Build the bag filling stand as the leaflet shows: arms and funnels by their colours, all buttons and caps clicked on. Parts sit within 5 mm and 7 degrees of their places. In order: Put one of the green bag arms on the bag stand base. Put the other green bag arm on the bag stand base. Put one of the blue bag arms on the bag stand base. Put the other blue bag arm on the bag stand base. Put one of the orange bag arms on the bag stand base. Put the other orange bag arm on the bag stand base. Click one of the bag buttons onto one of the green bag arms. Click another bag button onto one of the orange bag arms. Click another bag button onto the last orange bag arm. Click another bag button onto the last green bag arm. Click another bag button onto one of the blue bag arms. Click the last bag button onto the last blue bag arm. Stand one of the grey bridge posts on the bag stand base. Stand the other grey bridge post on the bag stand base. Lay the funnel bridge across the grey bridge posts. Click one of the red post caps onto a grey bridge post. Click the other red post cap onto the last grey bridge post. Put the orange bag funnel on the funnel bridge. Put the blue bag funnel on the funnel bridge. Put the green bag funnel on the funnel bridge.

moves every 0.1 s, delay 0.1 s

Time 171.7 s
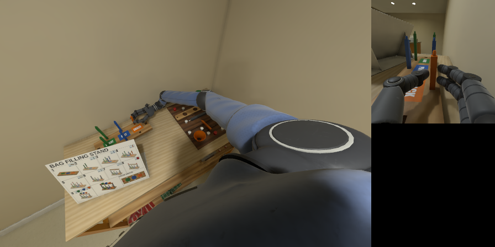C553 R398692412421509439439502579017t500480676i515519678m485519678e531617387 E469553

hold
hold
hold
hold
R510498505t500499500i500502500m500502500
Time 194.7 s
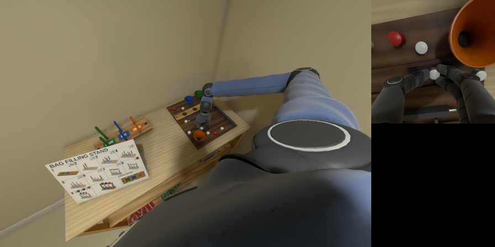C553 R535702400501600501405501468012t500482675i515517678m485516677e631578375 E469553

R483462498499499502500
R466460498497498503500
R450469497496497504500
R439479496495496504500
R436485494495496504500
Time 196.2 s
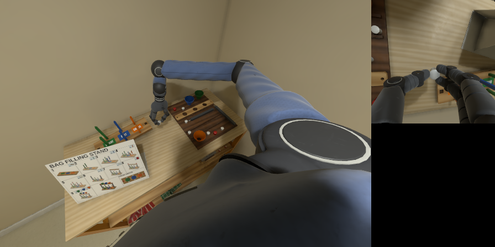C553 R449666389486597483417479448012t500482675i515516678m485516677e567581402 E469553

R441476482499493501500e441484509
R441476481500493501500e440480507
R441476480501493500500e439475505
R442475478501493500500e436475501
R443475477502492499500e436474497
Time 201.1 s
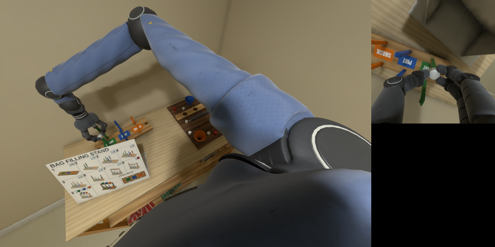C553 R368659356497600497443496418013t500481676i515516678m485517678e467531382 E469553

Rt500497500i500503500m500503500
R500499498
Ri500502500
R500496498t500497500i500505500m500504500
R501485499t500497500i500505500m500505500
R506473502t500497500e508482503
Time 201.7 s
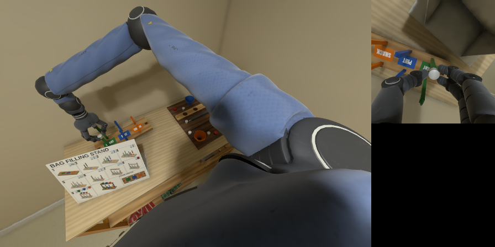C553 R368659356497600497443496418021t500477676i515521678m485521678e467531382 E469553

R520465513500501500500i500502500
R535465525500503499500
R546470535500506499500i500501500
R550477538500508499500t500499500e550486524
R551484540500509499500e551488522
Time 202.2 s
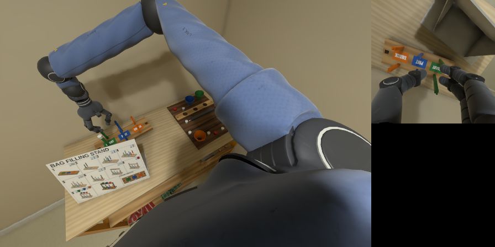C553 R381643366497600497439496421028t500474676i515525678m485525678e483520390 E469553

R552488540500509499500e552491520
R552492539500509498500e551496518
R552493539500509498500e551498516
R552494540500509499500e552500514
R552496540500509499500e550499511
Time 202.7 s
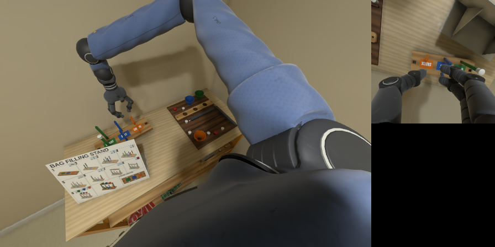C553 R409638388498600498427497432029t500473676i515525678m485525678e512515400 E469553

R552498540501509499500
R552498540501509498500
R552500540501509498500e547503505
R552501540501509499500e546502503
R552504539501509499500e544505502
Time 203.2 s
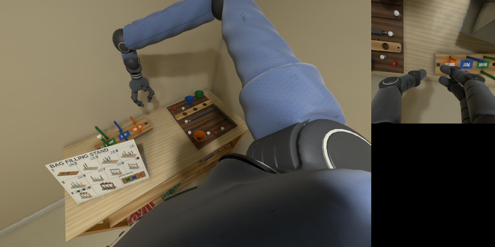C553 R437637410499600498416498445029t500473676i515525678m485525678e539514404 E469553

R551507539501509499500e542508501
R551512539501509499500e539513501
R550517538501509499500e536514500
R548523537501509499500e530517500
R546529535501509499500e527521500
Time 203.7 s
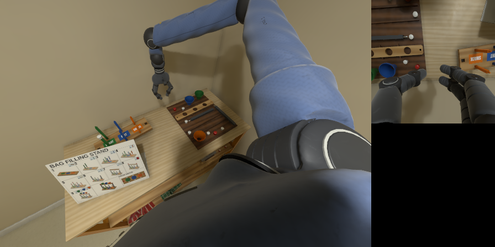C553 R464643432499600499408499460029t500473676i515525678m485525678e562518405 E469553

R541535532501509499500e521525501
R538543528501509499500e517527501
R533549525502509500500e512529501
R530553522502509500500e506533502
R527553519501507500500e503534502
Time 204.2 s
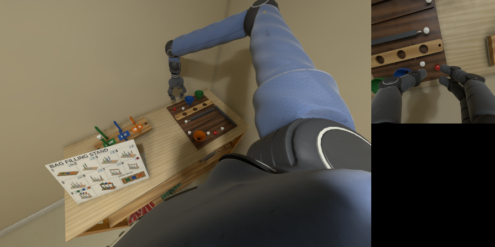C553 R486664449500600500403500476029t500473676i515525678m485525678e573530405 E469553

R523551516501505500500e499531502
R515544510e495527502
R506532505502501500500
R501521500
R500512498
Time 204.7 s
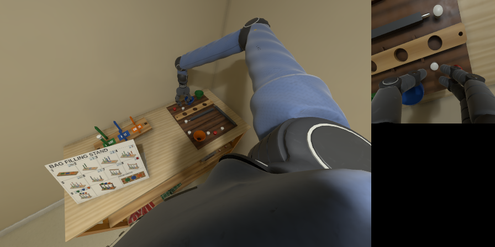C553 R497691457501600500401501484029t500473676i515525678m485525678e572545405 E469553

R499505498
R499503498
hold
hold
hold
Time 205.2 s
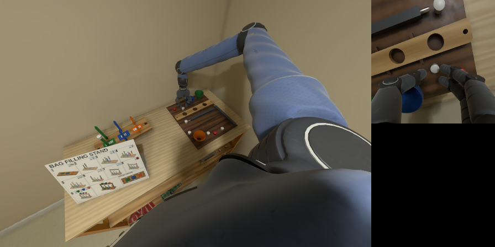C553 R497694457501600501401501484029t500473676i515525678m485525678e572547406 E469553

hold
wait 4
R500507498499500500500
R499516498
R499520498
R500516499
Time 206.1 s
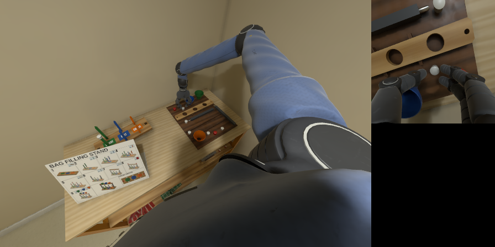C553 R497697457501600500401501484029t500473676i515525678m485525678e571549406 E469553

R501509498
hold
hold
Rt500503500i500496500m500497500
Rt500504500m500496500
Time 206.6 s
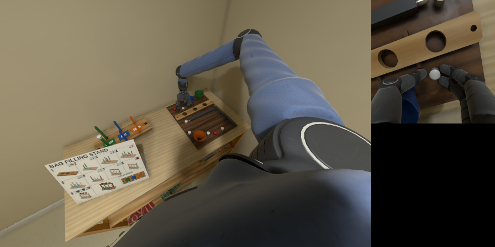C553 R497702456501600500401501484029t500473676i515525678m485525678e570552406 E469553

Ri500496500m500496500
Rt500504500i500496500m500496500
Rt500504500i500496500m500496500
Ri500496500m500496500
Rt500499500i500499500m500496500
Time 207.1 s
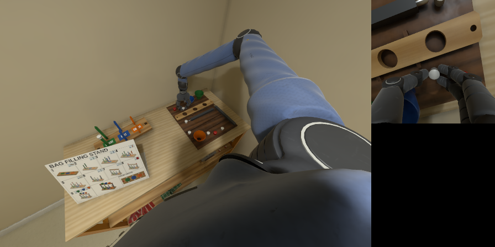C553 R497702456501600500401501484018t500479676i515519678m485519678e570552406 E469553

Rt500504499i500497499m500497499
Rt500513495i500491497m500492497
Rt500521491i500485494m500487494
Rt500515494i500488496m500489496
Rt500515494i500486495m500488496
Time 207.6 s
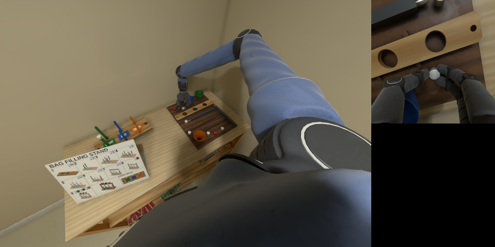C553 R497702457501600500401501484014t500482675i515518678m485517677e570552406 E469553

hold
Rt500516494
Rm500487495
R499496498t500517493i500485494
R498486498e497494501
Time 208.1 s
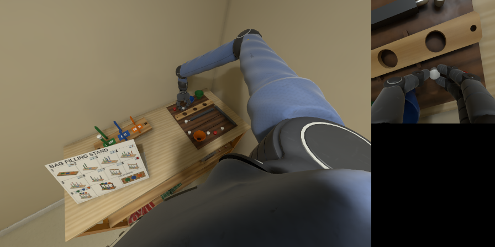C553 R497702457501600500401501484013t500482676i515518678m485517678e570552406 E469553

R493474496i500484494m500486495e499487500
R476467489500498500500t500518492m500486494e490486502
R458468480500496500500e477487504
R445469476500492500500t500521491i500482493m500484494e466487504
R441471474499489500500m500484494
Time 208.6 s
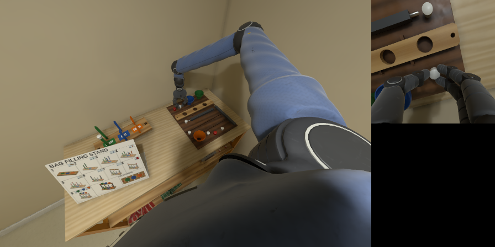C553 R487690453500600500402500482013t500482675i515518678m485516677e566545406 E469553

R440474474499488500500e457490503
R441476473500488500500m500484493e456489502
R441474474500488500500e454488500
R441475473500488500500e452489498
R441476473500488500500e453493497
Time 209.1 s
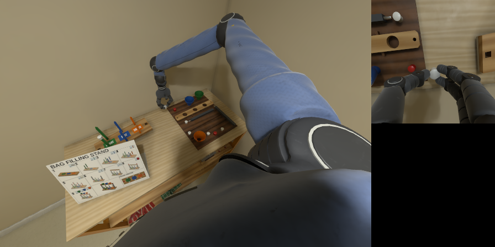C553 R456678440500600500408500461012t500482675i515518678m485516677e546539408 E469553

R441476473500488500500e452492495
R440477473500488501500e450492493
R440479473500488500500e448491490
R440477474500489500500e448492488
R440481473500489500500e448496486
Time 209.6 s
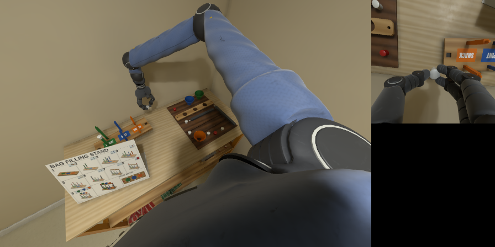C553 R424666426500600500419500442012t500482675i515518678m485516677e520532405 E469553

R441483473500490501500e448496484
R445488475500493501500e448499482
R460501481500496500500
R476513488
R491516495
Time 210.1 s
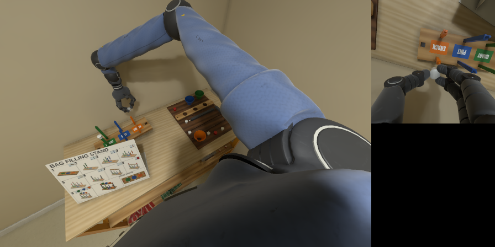C553 R395661414500600500429500430012t500482675i515518678m485516677e493531396 E469553

R498512499
R500506498501500501500
R500503497
hold
hold
